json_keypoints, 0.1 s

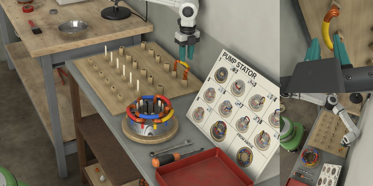R 900 -205 126, 0 0 -100, -99 11 0, 28. Base. Camera -132 -1470 1007, 44 71 -55, 84 -54 -1
{"arm": {"points": [899.3, -205.9, 246.4, 923.5, -208.1, 126.4, 875.8, -202.7, 126.3]}, "base": [0.0, 0.0, 0.000]}

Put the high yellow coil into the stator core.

{"arm": {"points": [900.0, -206.4, 224.1, 924.2, -208.6, 104.1, 876.6, -203.3, 104.0]}}
